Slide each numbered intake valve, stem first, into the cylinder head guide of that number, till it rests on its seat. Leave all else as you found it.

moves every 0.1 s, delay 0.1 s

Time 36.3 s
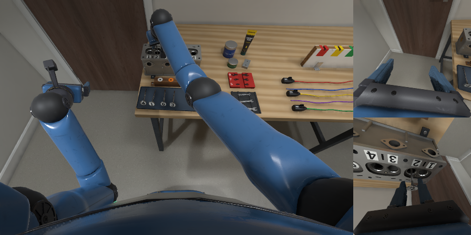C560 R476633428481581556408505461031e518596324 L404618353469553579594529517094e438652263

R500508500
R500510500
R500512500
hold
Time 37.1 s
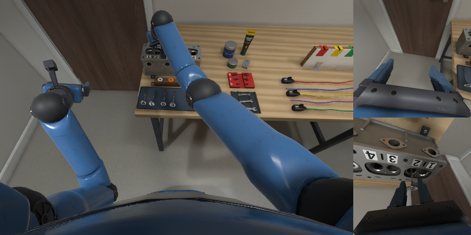C560 R475633429480580557408505461031e519597324 L404618353469553579594529517094e438652263

R502512500497497499500
R501510500498498499500
R501503501
R501500500
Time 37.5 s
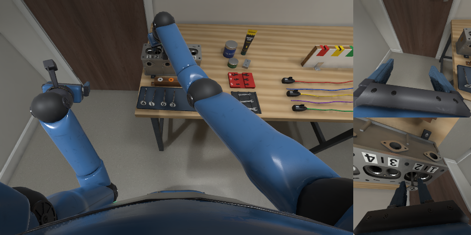C560 R476636428479581554410505457031e520597323 L404618353469553579594529517094e438652262

R500500500
hold
hold
hold
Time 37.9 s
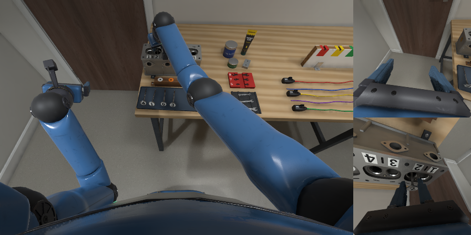C560 R476636428479582554410505457031e520597323 L404618353469553579594529517094e438652262

hold
R500502500
R500505500
R501508500
R500507500
R500504500
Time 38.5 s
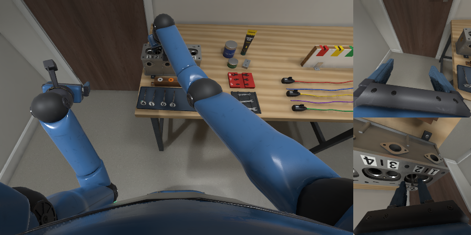C560 R476638428479581554410505457031e520597323 L404618353469553579594529517094e438652263

hold
hold
hold
R500499500500500500510
R500499500500500500507
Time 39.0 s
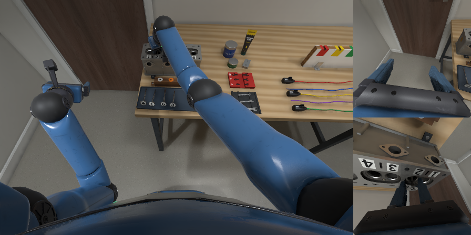C560 R476639428479581554410505457031e520597323 L404618353469553579594529517094e438652263

hold
hold
hold
hold
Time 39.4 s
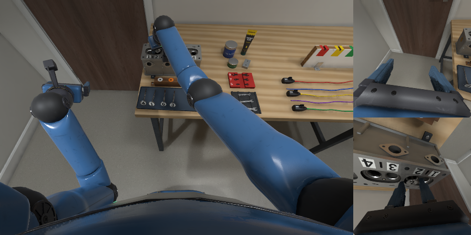C560 R476639428479581554410505457038e520597323 L404618353469553579594529517094e438652263

hold
hold
R501490496503493495500
R502481491506486489500
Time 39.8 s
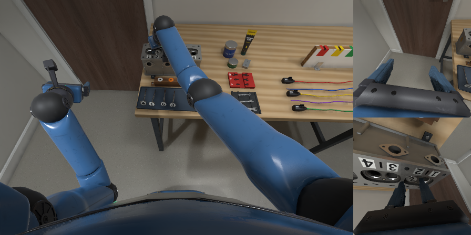C560 R476638428479581554410506456038e520597323 L404618353469553579594529517094e438652263

R502481484508481483500
R502486479509477479500
R502492475509475478500
R503496472509474477500
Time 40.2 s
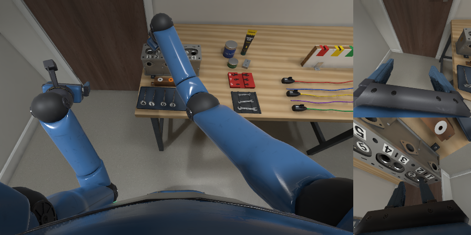C560 R477631421483579558434535434038e519607318 L404618353469553579594529517094e438652263

R504501468509474476500
R504504465509475476500
R504507462508475476500
R505509461508476475500
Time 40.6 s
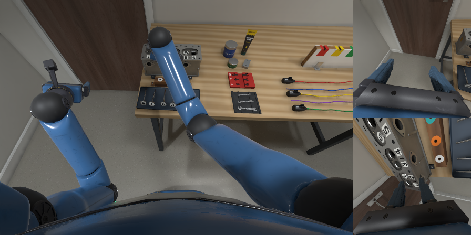C560 R479631406487576563480561423038e520621308 L404618353469553579594529517094e438652263

R505513460508476474500
R504515459507476474500
R505516459506477474500
R505518460506477473500
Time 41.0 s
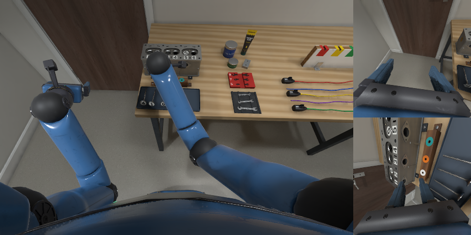C560 R481637388492573568533566433038e522634293 L404618353469553579594529517094e438652263

R504519462506477473500
R504520464505477473500
R504520466504478472500
R503520469504479472500
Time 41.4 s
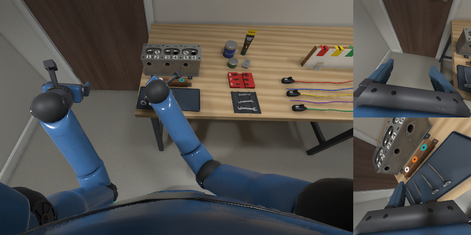C560 R483645372497569572577548457038e527644278 L404618353469553579594529517094e438652263

R503520473504479472500
R503520477504479473500
R502518482503483477500
R501516488501488483500
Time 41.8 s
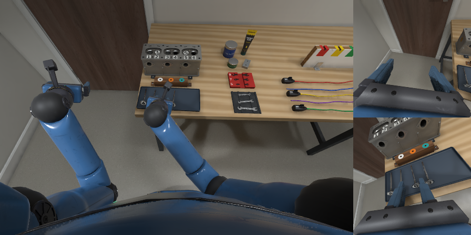C560 R484654360502565576599512488038e533650266 L404618353469553579594529517094e438652263

R501510494500494491500
R500504498500498497500
R500500500
hold
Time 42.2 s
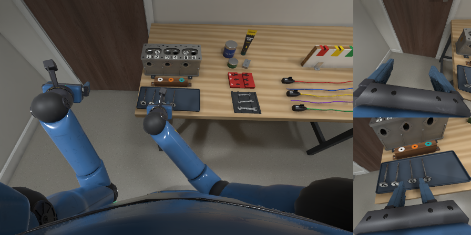C560 R484657358503564577600500496038e535651262 L404618353469553579594529517094e438652263

R500500501
R499506504
R498512508
R499513512500499501500
R500511514
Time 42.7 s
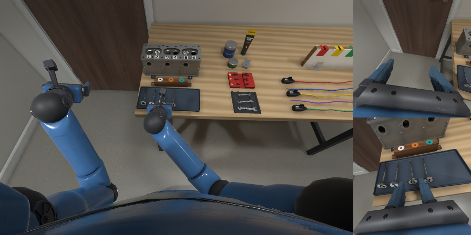C560 R484661360503564576600500496038e535651263 L404618353469553579594529517094e438652263

R500508512
R500505508
R500502504
hold
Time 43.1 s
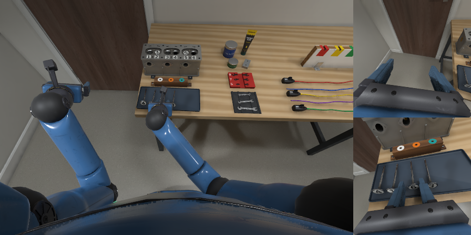C560 R484664365502564576600501497038e535650265 L404618353469553579594529517094e438652262

hold
R500499500500500500462
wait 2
R501500500
hold
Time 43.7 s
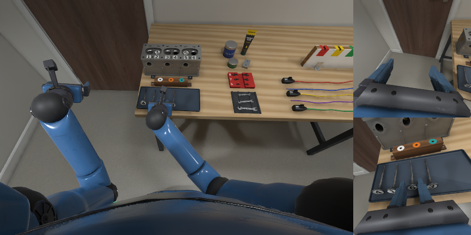C560 R484664365502564576600501497031e535650265 L404618353469553579594529517094e438652263

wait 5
R500501500
hold
hold
R500490500
R500479501500501501500
R501469507499507509500
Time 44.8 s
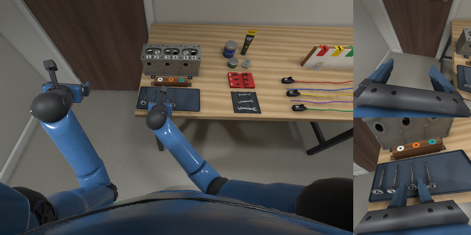C560 R484663365502564576600501497030e535650265 L404618353469553579594529517094e438652263

R503464512498514518500
R503464516497518524500
R504467519496521527500
R506467522495522528500
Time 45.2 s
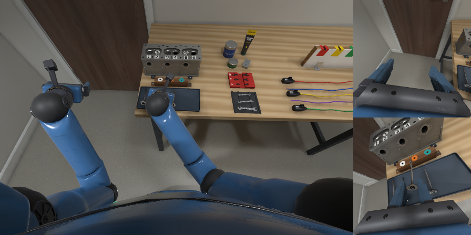C560 R485648370500567574595524479030e530647273 L404618353469553579594529517094e438652263

R507468524495522527500
R510469526495523526500
R512469528494524526500
R514470529494524526500
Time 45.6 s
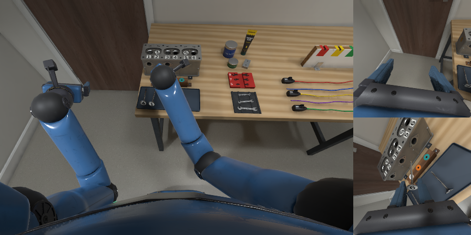C560 R488634381496571570564555447030e526640286 L404618353469553579594529517094e438652263

R517472530494524525500
R519474532494524525500
R520475533494524525500
R522478532493525524500
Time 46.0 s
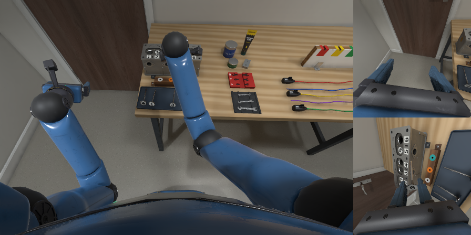C560 R495622394492576565516565426030e526630302 L404618353469553579594529517094e438652262

R523481532492526523500
R524485531492526523500
R524488530492526523500
R525492528492526522500
